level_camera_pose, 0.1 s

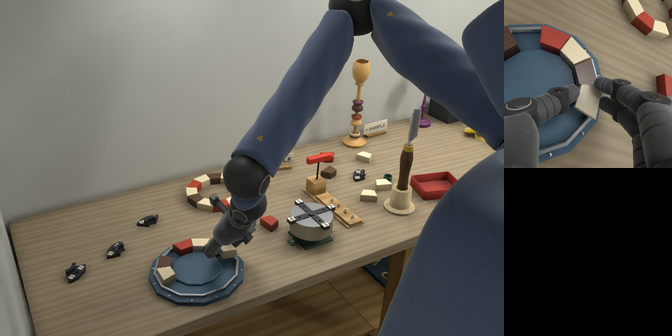R -73 830 1084, -24 81 54, 74 -21 64, 22, tips 0 -23 176, 15 17 176, -15 26 178. Base. Camera 1717, 0 49 87, 100 0 0
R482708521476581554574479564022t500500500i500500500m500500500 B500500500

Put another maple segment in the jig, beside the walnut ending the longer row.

R481710521476581554574479564007t500506498m500492498
